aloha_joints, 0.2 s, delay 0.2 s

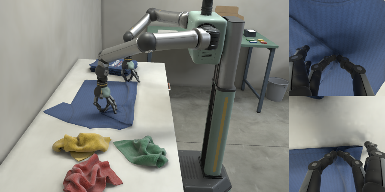R joints 95 40 -121 97 -61 0 -32, 521 -252 830, 0 0 -100, -100 3 0, 0, tips 0 -9 146, 23 78 145, 0 7 148, -23 86 142. L joints 92 26 -122 65 -62 14 -48, 639 261 837, 1 1 -100, 100 -1 1, 0, tips 0 8 146, 23 -77 145, 0 -8 148, -23 -78 145. Torso joints 756. Base. Camera 427 1797 1625, -2 -91 -41, -100 0 5
[1.614, 0.455, -2.135, 1.143, -1.080, 0.239, -0.838, 0.00, 0.000, 0.008, 0.146, 0.023, -0.077, 0.145, 0.000, -0.008, 0.148, -0.023, -0.078, 0.145, 1.651, 0.699, -2.116, 1.695, -1.073, 0.003, -0.566, 0.00, 0.000, -0.009, 0.146, 0.023, 0.078, 0.145, 0.000, 0.007, 0.148, -0.023, 0.086, 0.142, 0.756, 0.000, 0.000, 0.000]

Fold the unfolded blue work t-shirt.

[1.601, 0.419, -2.144, 1.069, -1.077, 0.270, -0.865, 0.00, 0.000, -0.021, 0.127, 0.023, -0.077, 0.145, 0.000, 0.034, 0.117, -0.023, -0.079, 0.144, 1.646, 0.683, -2.115, 1.650, -1.072, 0.021, -0.589, 0.00, 0.000, 0.021, 0.128, 0.023, 0.078, 0.145, 0.000, -0.036, 0.117, -0.023, 0.089, 0.140, 0.756, 0.000, 0.000, 0.000]
